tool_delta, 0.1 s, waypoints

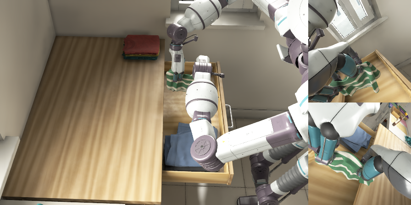R 142 1403 1478, 1 97 24, -6 24 -97, 0, tips 22 51 151, 28 72 154, 5 71 154. L 267 1377 1472, 2 96 29, -5 29 -95, 0, tips 23 -51 152, 30 -71 154, 6 -68 153. Base. Camera 1618, 1 74 67, 100 -1 0

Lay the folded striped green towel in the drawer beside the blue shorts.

R503493506499500500501t503525489i501478491m501492497 L503493506500500500500t502474488i499520491m500506497 B500500500
